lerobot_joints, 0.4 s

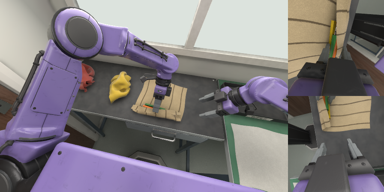R joints 117 78 58 126 -44 -71 -32, 405 -196 879, 1 53 -85, 100 -1 0, 70. L joints 123 -4 39 86 10 -87 -27, 387 9 833, -53 5 -85, -85 8 53, 41. Torso joints 658. Base. Head 12 58. Camera 117 14 1359, 52 11 -85, 21 -98 0
{"right_j1.pos": 117.3, "right_j2.pos": 78.2, "right_j3.pos": 58.1, "right_j4.pos": 125.9, "right_j5.pos": -44.3, "right_j6.pos": -71.2, "right_j7.pos": -31.6, "right_grip.pos": 75, "left_j1.pos": 122.5, "left_j2.pos": -3.8, "left_j3.pos": 38.5, "left_j4.pos": 86.1, "left_j5.pos": 9.9, "left_j6.pos": -87.4, "left_j7.pos": -27.0, "left_grip.pos": 43, "t1.pos": 657.6, "forward.pos": 0.0, "left.pos": 0.0, "turn_left.pos": 0.0, "pan.pos": 12.1, "tilt.pos": 58.1}

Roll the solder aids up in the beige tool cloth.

{"right_j1.pos": 117.3, "right_j2.pos": 78.2, "right_j3.pos": 58.1, "right_j4.pos": 125.9, "right_j5.pos": -44.3, "right_j6.pos": -71.3, "right_j7.pos": -31.7, "right_grip.pos": 75, "left_j1.pos": 113.7, "left_j2.pos": -5.6, "left_j3.pos": 38.3, "left_j4.pos": 74.4, "left_j5.pos": 23.5, "left_j6.pos": -108.1, "left_j7.pos": -20.6, "left_grip.pos": 43, "t1.pos": 657.5, "forward.pos": 0.0, "left.pos": 0.0, "turn_left.pos": 0.0, "pan.pos": 12.0, "tilt.pos": 58.0}
